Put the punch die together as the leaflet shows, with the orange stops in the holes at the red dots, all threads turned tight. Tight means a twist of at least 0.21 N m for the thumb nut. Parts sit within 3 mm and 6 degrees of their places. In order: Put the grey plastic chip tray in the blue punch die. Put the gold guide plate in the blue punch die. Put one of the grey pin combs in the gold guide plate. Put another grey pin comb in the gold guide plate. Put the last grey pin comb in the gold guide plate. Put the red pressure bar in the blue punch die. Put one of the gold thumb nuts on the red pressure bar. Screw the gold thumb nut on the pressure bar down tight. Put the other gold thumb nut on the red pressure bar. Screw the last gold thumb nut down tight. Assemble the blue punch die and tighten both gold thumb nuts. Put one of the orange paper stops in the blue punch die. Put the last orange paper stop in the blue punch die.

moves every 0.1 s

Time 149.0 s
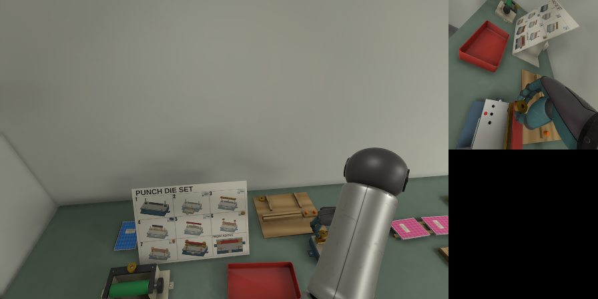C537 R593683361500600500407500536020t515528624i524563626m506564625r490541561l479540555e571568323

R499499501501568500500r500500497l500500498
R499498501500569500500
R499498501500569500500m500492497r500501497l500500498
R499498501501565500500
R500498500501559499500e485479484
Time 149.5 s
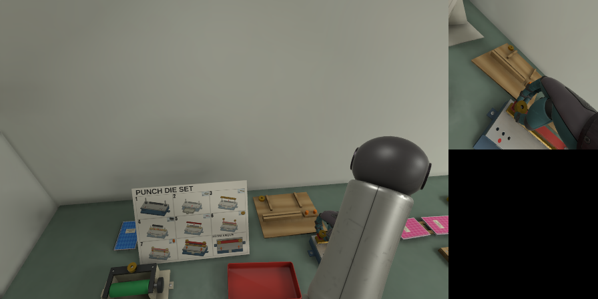C537 R593682362499600500484500599021t515526624i523561626m507563625r490541557l479540552e565555314

R499499499500554499500i499492497m499493497r499501499l500501499e476485495
R499499499499551500500e461491508
R499499499499549500500
R499499499500549500500t502521494r500501499l500501499
R499499499500552499500
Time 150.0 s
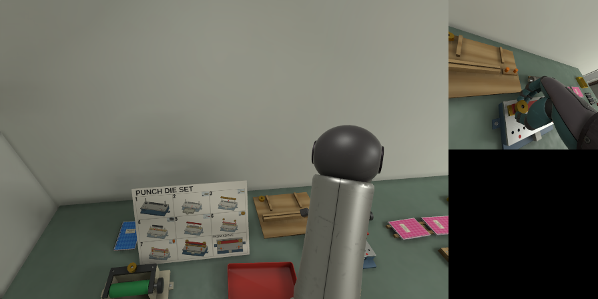C537 R593683361499600500558501581020t514528624i524562625m506565625r490542556l478541551e549552317

R499500499500556499500
R499499499499561499500
R499499500499565499500t502519494i498489496m500490496e404550527
R499499500500567499500
R499499500500568499500
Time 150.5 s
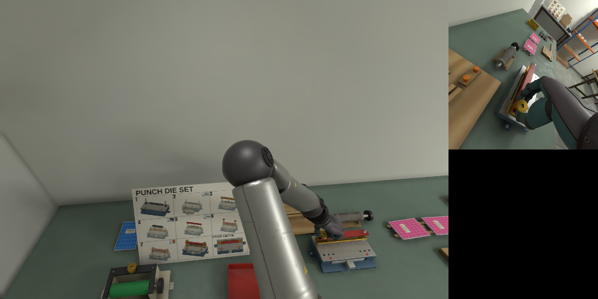C537 R593683361499600500600501498020t515529624i524563625m506565625r490543556l478542551e511567329

R498499500499568499500
R498499500499567499500t501516495i498490497m500491497
R498499500499550499500t500507498i499495499m500496499
R498499500499525500500t500499500i499500500m499500500
R498500499499490501500t500497500i500502500m500502500
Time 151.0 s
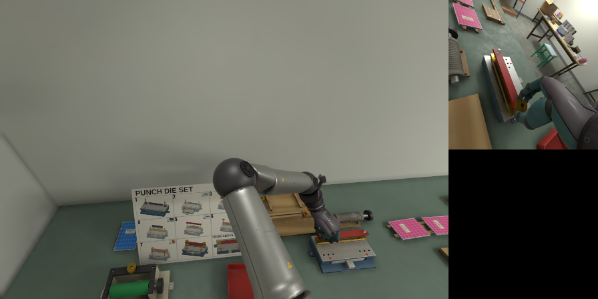C538 R593683361500600500573500431023t516528624i524566626m506567626r490543556l478542551e505586337

R499500499499461501500t499495500i500503499m500504499
R499500499500441500500t499493500i500507499m500506499r500498502l500499501
R500499500500433499500i499506499m500505500r500498506l501498505
R501499501500430499500t500497500m500502500r500500505l500499504
R501500501500430499500i499501500r500499503l501498504
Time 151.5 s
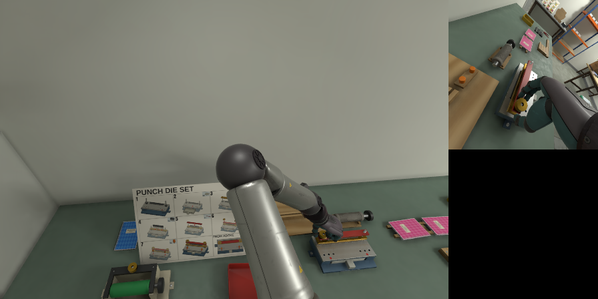C537 R593683361499600499599501512036t515521624i524573625m506573625r490541561l478540555e508570330

R501499501501433500500i500499500m500499500r500500502l500499504
R500499501501437500500r500500502l501499504e594456472
R499498502502442500500r500500502l500501503
R498498503502446500500t500501500r500500502l500500502
R498497502502450500500m500501501r500500502l500500501
